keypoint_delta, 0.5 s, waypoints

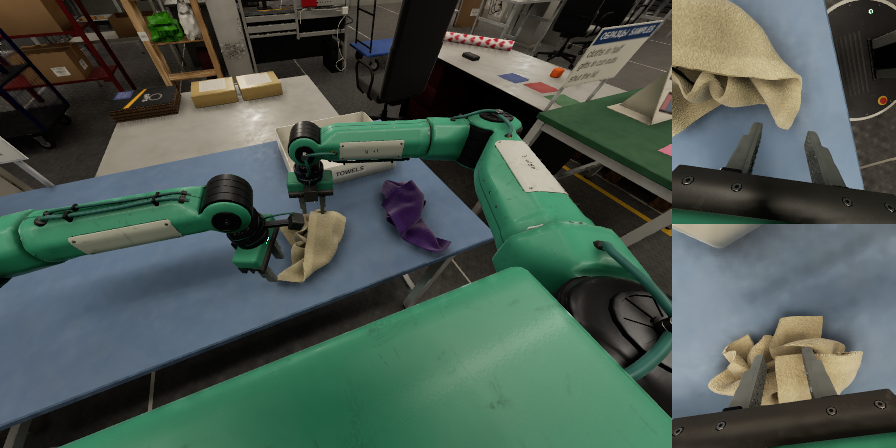R -63 479 423, 0 100 -1, 100 0 9, 40. L -139 466 239, 14 99 -1, -10 0 -99, 48. Base. Head -20 52. Camera 534, 0 79 61, 100 0 0

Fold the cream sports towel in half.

R500507500500499499500499500 L500502499501500502501500502 B500500500
